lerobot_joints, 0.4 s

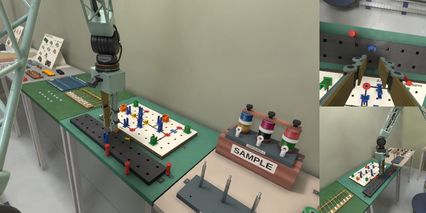R joints -38 30 121 -1 28 39, 532 386 82, 2 1 -100, 0 100 1, 34. Torso joints 57. Base. Camera 103 -249 530, 69 58 -43, 67 -74 7
{"j1.pos": -37.8, "j2.pos": 29.5, "j3.pos": 121.3, "j4.pos": -0.8, "j5.pos": 28.1, "j6.pos": 38.7, "grip.pos": 20, "t1.pos": 57.5, "forward.pos": 0.0, "left.pos": 0.0, "turn_left.pos": 0.0}

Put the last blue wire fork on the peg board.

{"j1.pos": -38.9, "j2.pos": 30.2, "j3.pos": 124.8, "j4.pos": 0.1, "j5.pos": 25.1, "j6.pos": 39.0, "grip.pos": 20, "t1.pos": 57.4, "forward.pos": 0.0, "left.pos": 0.2, "turn_left.pos": 0.0}
